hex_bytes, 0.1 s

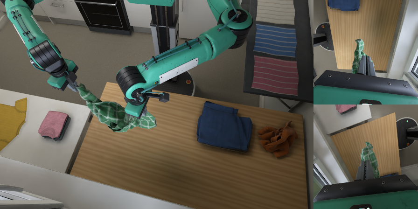R -405 682 421, 0 100 -1, 36 1 93, 2. L -115 679 299, 1 100 0, -37 0 -93, 2. Base. Camera 1984, -9 90 43, 100 9 0

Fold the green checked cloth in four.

7F97FA803800800800FFF807806805800800800FFF800800800
